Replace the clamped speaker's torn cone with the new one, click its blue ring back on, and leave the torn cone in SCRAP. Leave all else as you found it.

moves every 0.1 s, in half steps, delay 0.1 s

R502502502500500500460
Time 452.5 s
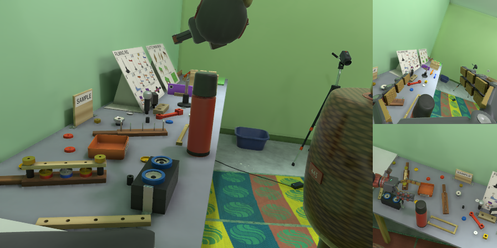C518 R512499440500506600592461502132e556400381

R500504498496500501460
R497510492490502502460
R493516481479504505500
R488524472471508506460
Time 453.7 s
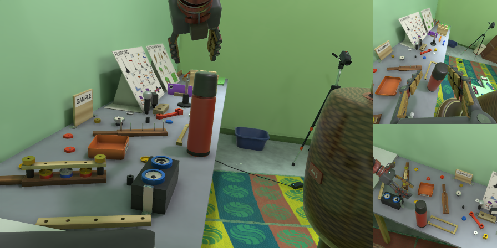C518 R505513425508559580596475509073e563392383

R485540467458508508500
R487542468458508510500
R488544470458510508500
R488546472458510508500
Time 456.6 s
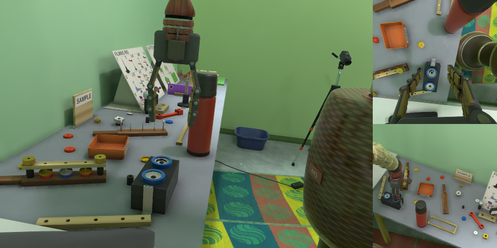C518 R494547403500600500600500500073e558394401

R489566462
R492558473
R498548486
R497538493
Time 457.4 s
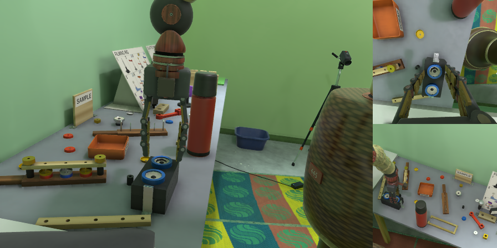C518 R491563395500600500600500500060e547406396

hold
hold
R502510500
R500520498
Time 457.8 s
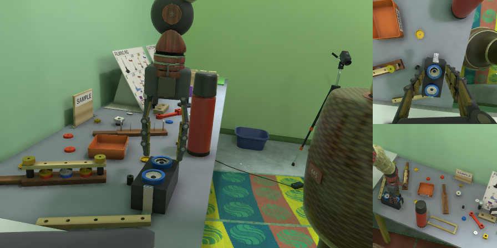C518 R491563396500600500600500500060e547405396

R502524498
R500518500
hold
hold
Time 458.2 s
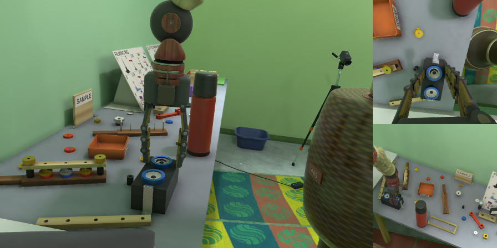C518 R491567395500600500600500500060e545408396

hold
R502500500500500500475
hold
hold
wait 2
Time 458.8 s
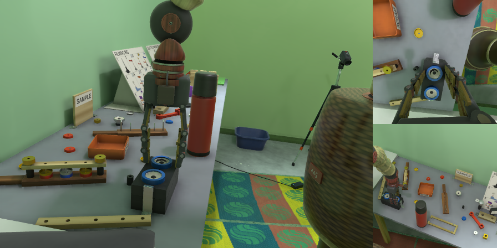C518 R491567395500600500600500500056e545408396

hold
hold
hold
hold
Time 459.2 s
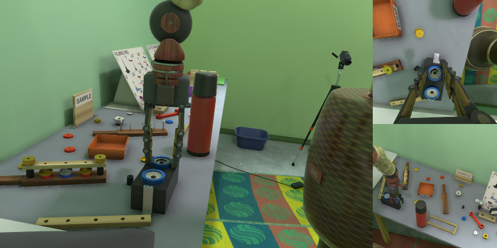C518 R491567395500600500600500500046e545408396

hold
hold
hold
R504498501
R504492501
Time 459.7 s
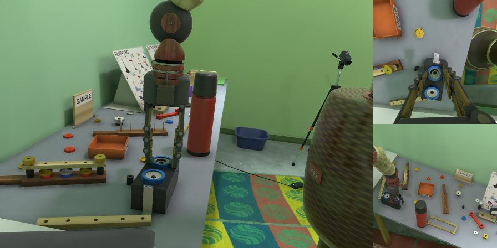C518 R491567395500600500600500500045e545408396

R504486501
R504480501
R504474501
R504472501
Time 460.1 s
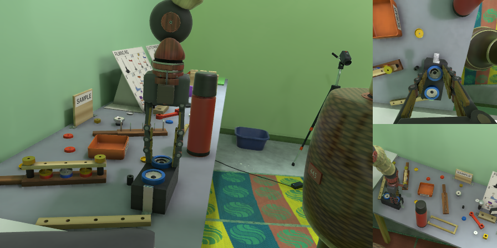C518 R491565395500600500600500500045e545407396

hold
R500502502
hold
hold
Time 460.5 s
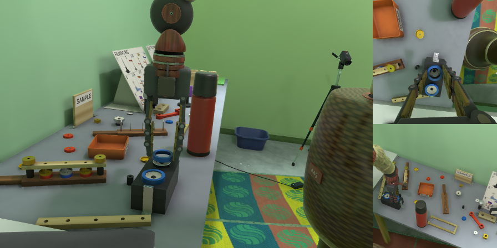C518 R491563395500600500600500500045e547405396

hold
R493488495
R480474487
R452468471
R426476455
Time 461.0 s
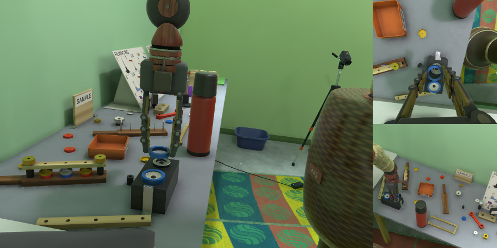C518 R489559394500600500600500500045e548404395

R407488442
R404500439
R413518445
R428536457
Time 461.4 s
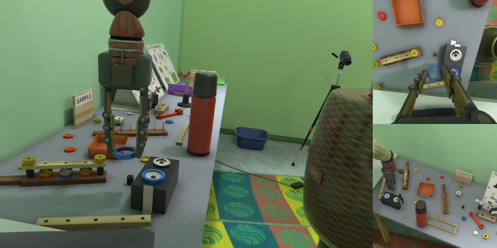C518 R470557383501600501600499500045e541410390

R453556473
R474566486
R493572495
R500572500
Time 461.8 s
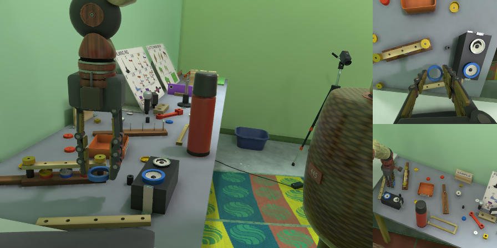C518 R461568377501600500600499500045e533422386

R504562503
R504548503
R502530502
R502520500
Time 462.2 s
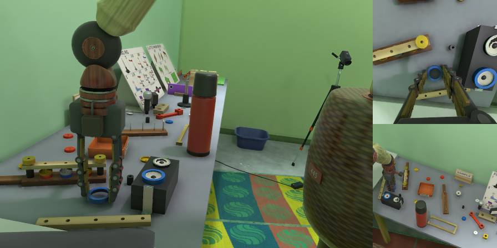C518 R461580377500600500600500500045e528430385

hold
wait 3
R504502503500500500510
hold
hold
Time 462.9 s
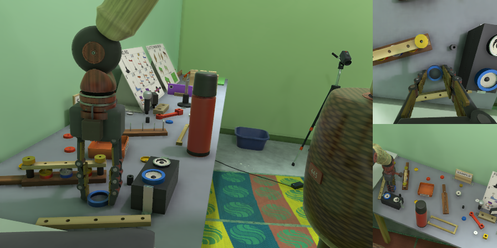C518 R461581377500600500600500500045e528431385

hold
hold
hold
R500500500
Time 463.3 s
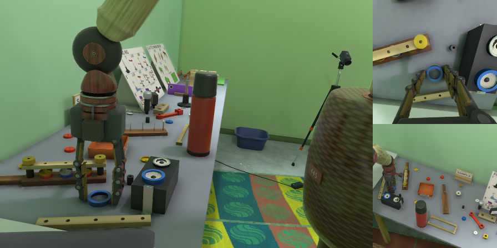C518 R461581377500600500600500500055e528431385

hold
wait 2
R502488502
R502472502
R502446502
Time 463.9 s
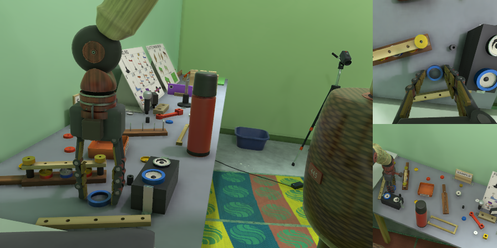C518 R461580377500600500600500500055e528431385

R504428501
R507410505
R521410511
R546432529
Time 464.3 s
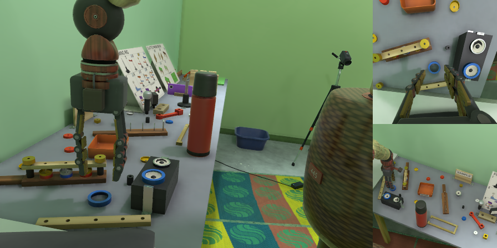C518 R462564378500600500600500500055e533421386

R574466543
R591492554
R589500554
R585508551
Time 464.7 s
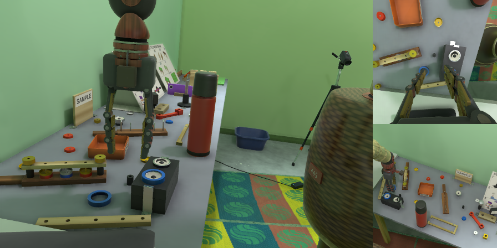C518 R476558386499600500600501500055e542409390

R576514546
R558528535
R539536524
R520538513
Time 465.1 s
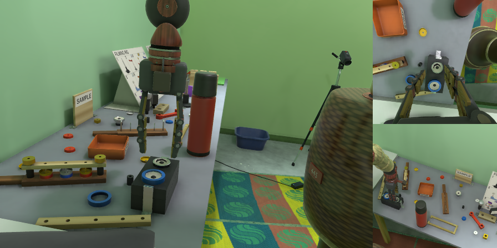C518 R490561394500600500600500500055e548405395

R509530505
R502522500
R500516500
hold
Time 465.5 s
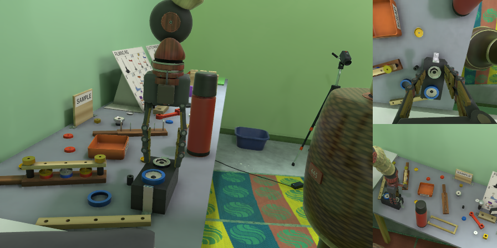C518 R491567395500600500600500500055e545408396

hold
R502500500
R502500500500500500481
hold
hold
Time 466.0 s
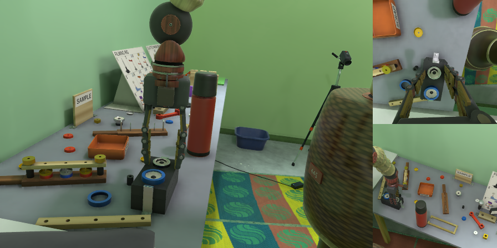C518 R491567395500600500600500500055e545409396

hold
hold
hold
hold
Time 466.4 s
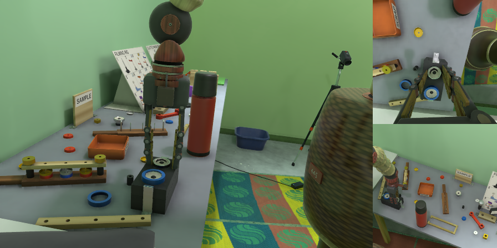C518 R491567395500600500600500500040e545409396

hold
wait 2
R504492501
R504480501
R504466501
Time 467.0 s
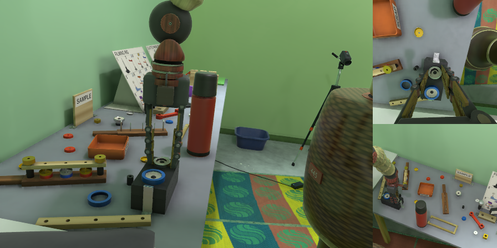C518 R491566395500600500600500500039e545408396

R497460504
R478456523
R457458544
R436468565
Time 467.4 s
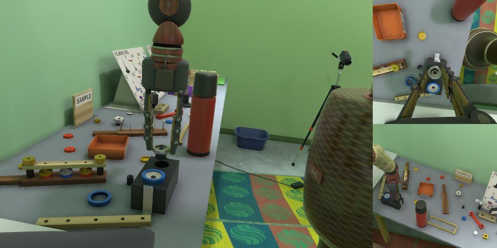C518 R489558397500600500600500500039e549404396

R426482578
R421492585
R419496585
R419500585
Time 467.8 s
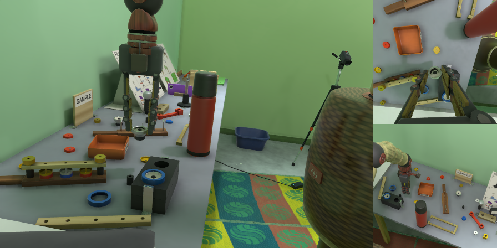C518 R474554413501600500600499500039e544407404

R419502585
R421504581
R426510574
R447530555
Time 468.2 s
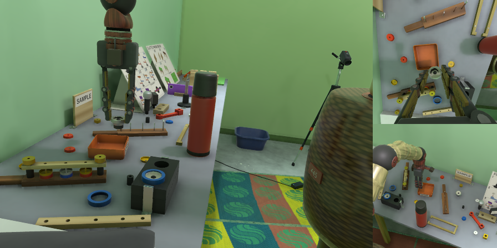C518 R458555430501600500600499500039e536416413

R469550534
R488556512
R497544504
R502524498
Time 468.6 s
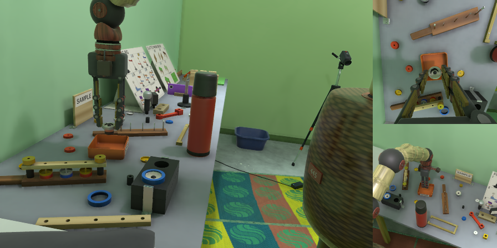C518 R452564436501600500600499500039e530427418

R502510498
hold
hold
R502500498
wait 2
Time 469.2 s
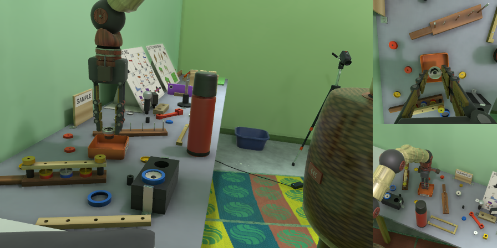C518 R452566436500600500600500500039e529429418

R502500498
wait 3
R502516500
R502534500
R502548500
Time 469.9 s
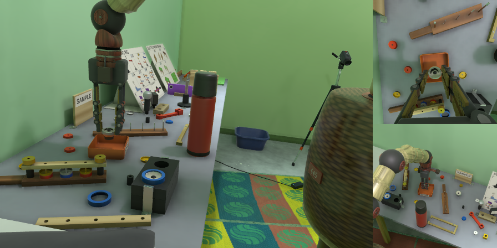C518 R452567436500600500600500500039e529429418

R500544500
R502534500
R502520500
hold
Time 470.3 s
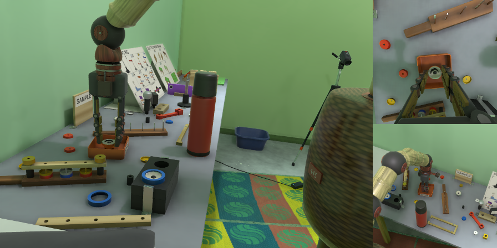C518 R452576436501600500600499500039e526435419

R502504498
hold
hold
R502502498
R502502498500500500507
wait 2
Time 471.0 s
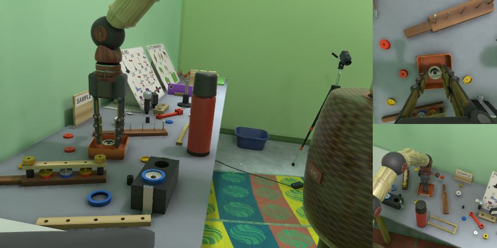C518 R452576436500600500600500500039e526435419

hold
hold
hold
hold
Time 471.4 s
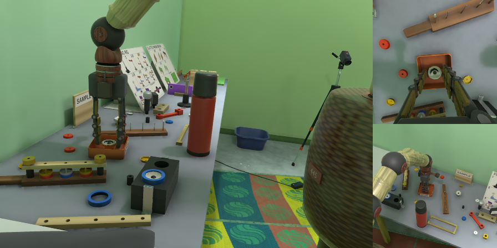C518 R452576436501600500600499500046e526436419

R502500500
hold
R502500500
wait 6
R502488500
R502470502
R499440506
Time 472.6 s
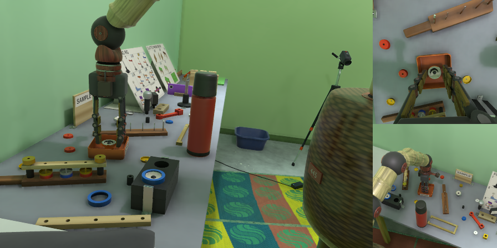C518 R452574436501600500600499500046e526435419

R500422514500500502510
R495432548
R493458586
R489486614
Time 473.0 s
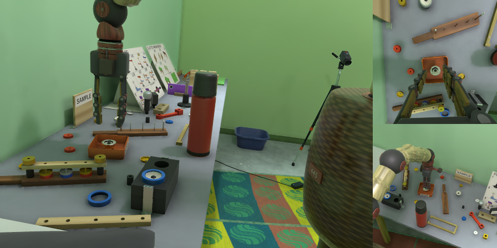C518 R451561442499600500600501500047e531427420

R488496620
R491502618
R488500620
R491506618
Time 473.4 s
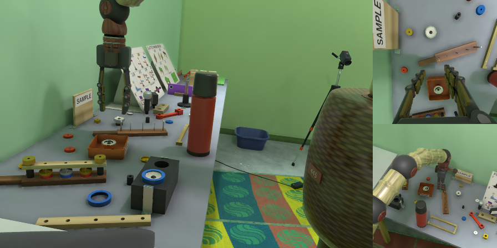C518 R449560465500600499600500500056e530432432

R491508614
R494516598
R492518580
R496524554
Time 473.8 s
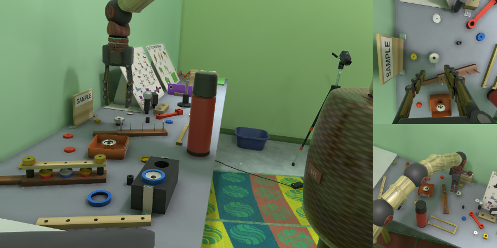C518 R447562487500600499600500500056e530443444

R497526534
R500520514
hold
hold
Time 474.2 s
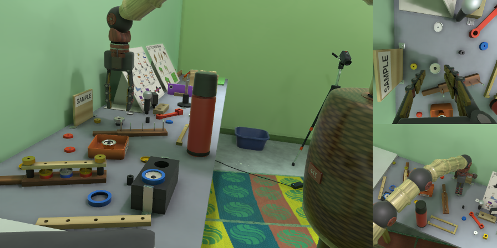C518 R447566494500600500600500500056e529451449

hold
R502500498
R502506498
R504516499
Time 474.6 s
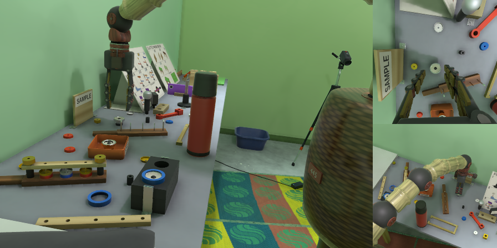C518 R447566494500600500600500500056e529451448

R507528497
R507536497
R507536497
R504530499
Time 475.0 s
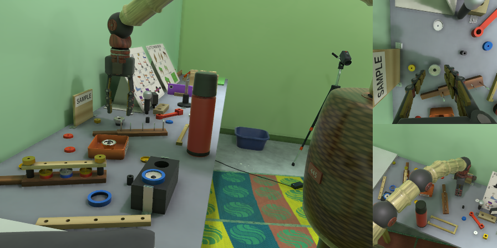C518 R447572494500600500600500500056e529453449

R502520500
R502516498
R502512498
hold
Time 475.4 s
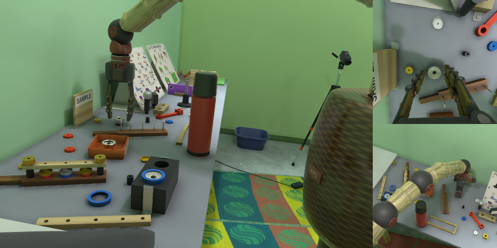C518 R447576494500600500600500500056e528457449

hold
hold
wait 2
R503500496
hold
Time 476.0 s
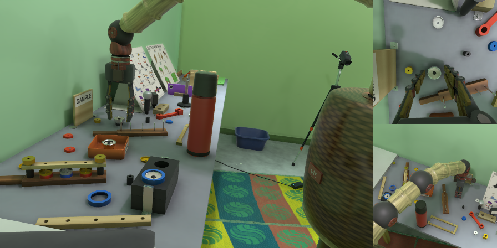C518 R447577494500600500600500500056e528457449

hold
hold
R500500498500500500481
hold
hold
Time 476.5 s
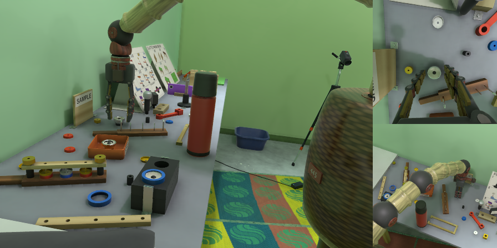C518 R447577493500600500600500500056e528457449

R502498498
hold
hold
hold
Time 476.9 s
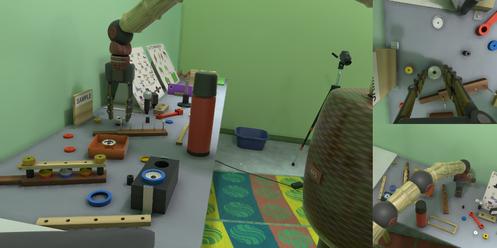C518 R447576493500600500600500500043e528457449

hold
hold
R502500498500500500497
hold
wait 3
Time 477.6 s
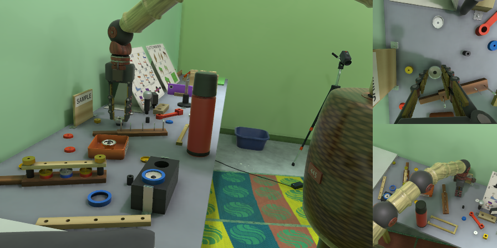C518 R447576493500600500600500500039e528457449

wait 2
R502492498
R502476498
R502446498
R502420498
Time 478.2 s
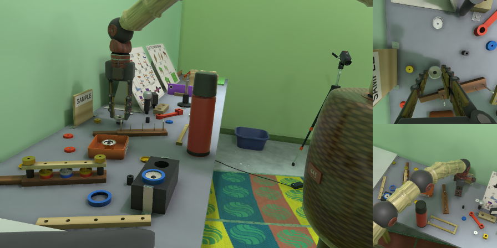C518 R447574493500600500600500500039e528456449

R503398492
R509394481
R523410453
R535436424
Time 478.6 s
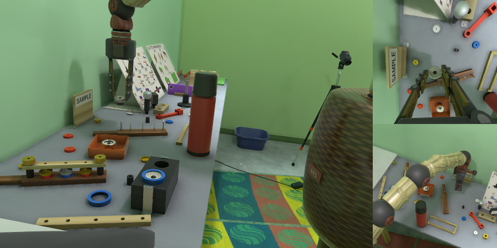C518 R448554491499600500600501500039e531442447

R547468402
R548486394
R552500392
R550500392
